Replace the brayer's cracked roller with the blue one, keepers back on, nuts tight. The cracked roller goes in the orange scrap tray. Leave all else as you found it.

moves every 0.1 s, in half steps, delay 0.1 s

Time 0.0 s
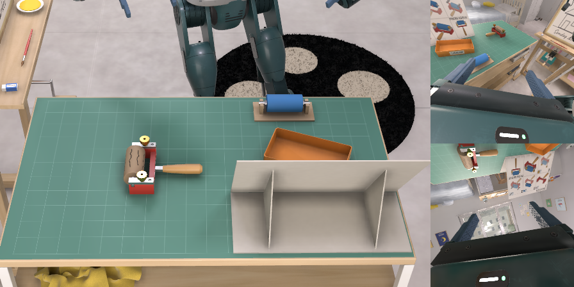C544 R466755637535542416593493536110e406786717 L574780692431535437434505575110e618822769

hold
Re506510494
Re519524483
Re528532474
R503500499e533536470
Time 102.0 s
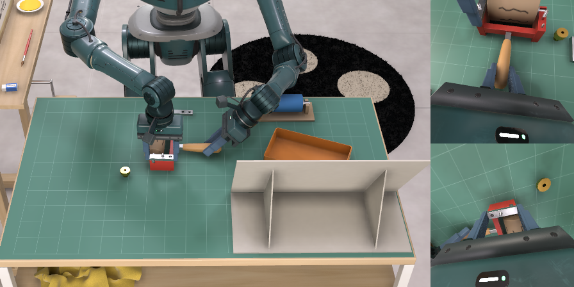C544 R471829577500600500400500506061e418772629 L499837593432573489504518598025e560817667

R501486498
R502482501
R500480500
R500478500
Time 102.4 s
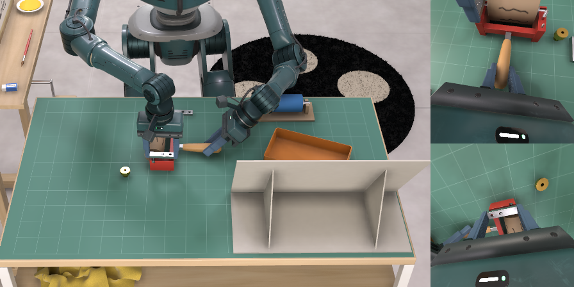C544 R471826576500600500400500506061e418770629 L499837593432573489504518598025e560817667

R500476500
R500476500
R500480500
R500486500
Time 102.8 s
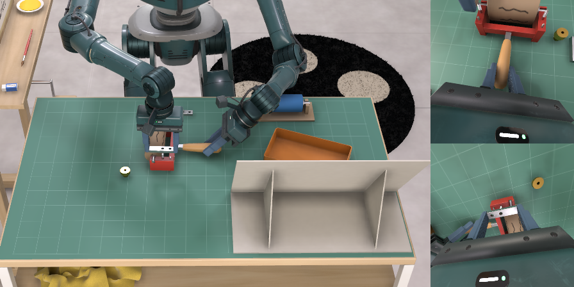C544 R471821576500600500400500506061e418767629 L499837593432573489504518598025e560817667

R500494500
hold
hold
hold
hold
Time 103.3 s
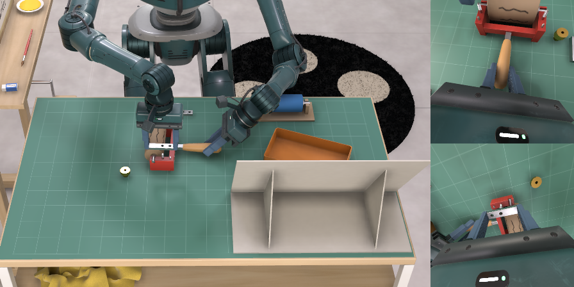C544 R471820576500600500400500506061e418767629 L499837593432573489504518598025e560817667

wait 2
R488500477
R476506457
R478538461
R488570475
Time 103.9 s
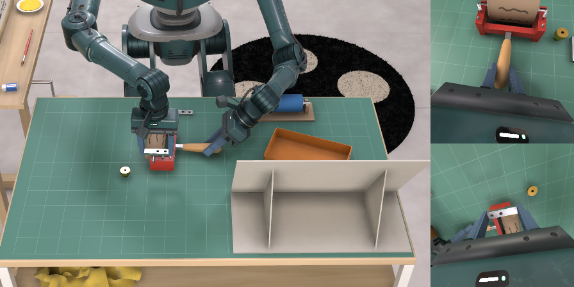C544 R467823570501600500400501506061e421768629 L499837593432573489504518598025e560817667

R495576488
R497560496
R500540500
R502526501
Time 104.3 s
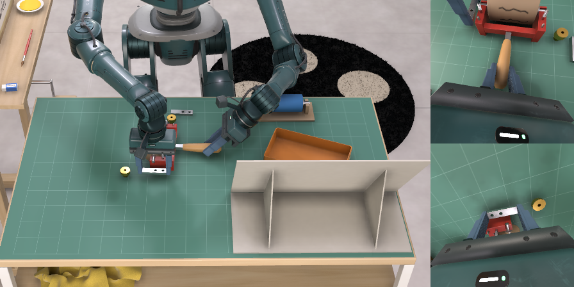C544 R466835569500600500400500506061e423774629 L499837593432573489504518598025e560817667

R502514501
R500510500
hold
R500502500500500500513
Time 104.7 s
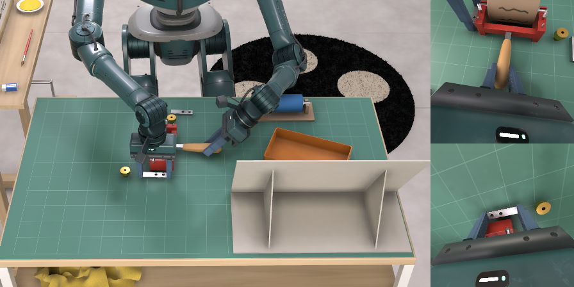C544 R466838569500600500400500506061e423776629 L499837593432573489504518598025e560817667

hold
hold
hold
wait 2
L500502500500502500519
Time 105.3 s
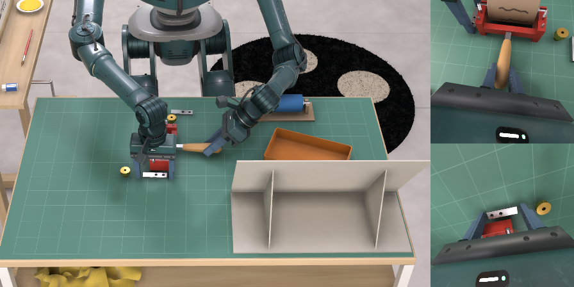C544 R466838569500600500400500506074e423776629 L499837593432573489504518598025e560817667

hold
hold
L500504504501500498500
hold
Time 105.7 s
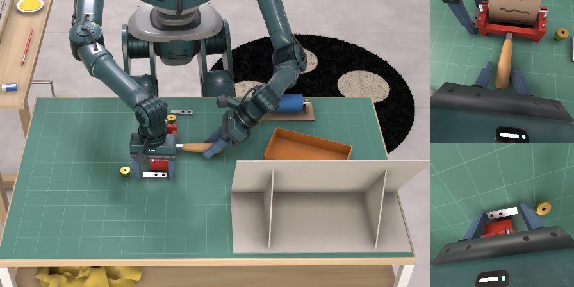C544 R466838569500600500400500506074e423776629 L500836592432573489504518598043e560817667

hold
hold
hold
R500476500 L501484503499496493500
R498450499 L501462503499490486500
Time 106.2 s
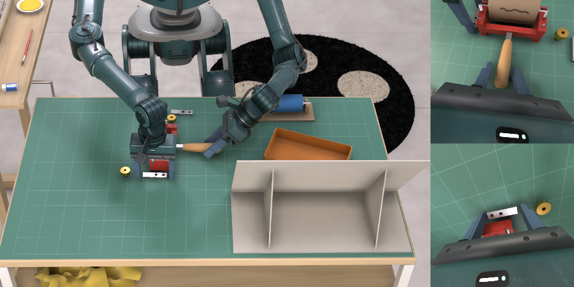C544 R466837569500600500400500506074e423775629 L500836593434574489503518598044e561817667

R494424499 L501434498497484480500e502478480
R483414498 L497428496497480476511
R456420494490500501500 L481440497497478476500
R429436488481500501500 L462460499497478476500
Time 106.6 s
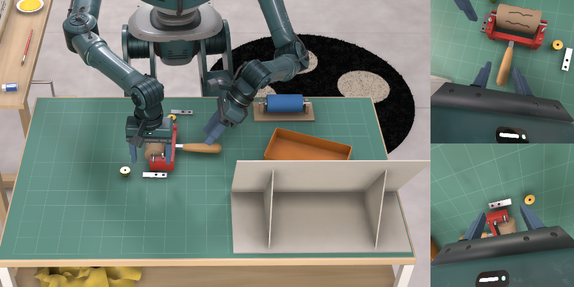C544 R462820568500600497400500506074e416767629 L499822592449583478492521597055e561811662

R410452485478500499500 L440482501498478474500
R406458484478500499500 L427496501497478473500
R405460486478500499500 L421504502496480475500e431484468
R408460485478500499500e410496530 L421504502497480476500e432474467
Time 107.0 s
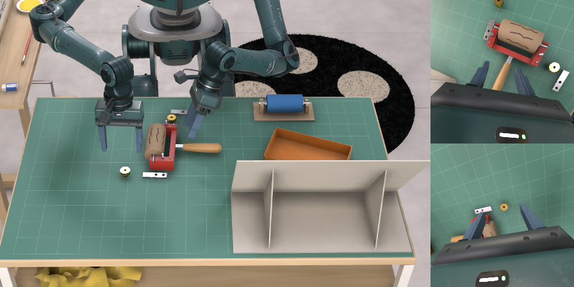C544 R442810566500598480400501506074e395763633 L485820593470590469482527595055e549807655

R408460485478500499500 L420502504497478476500e437452461
R414464487479502500500 L426502502497478476500e441440463
R432470490484502500500 L441502504497484480500e447446471
R454478493489500499500 L457502504500482488500e461454479
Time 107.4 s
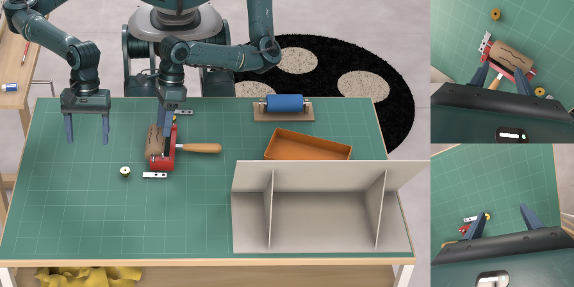C544 R425802564500594465400502506074e380762641 L469821594491593463473534590055e536796648

R477490496494500499500 L477500501503450511500e480470487
R492498498 L491498500506416531500e497482494
L500500500506400542500e504492497
L503502499506396542500e502502501
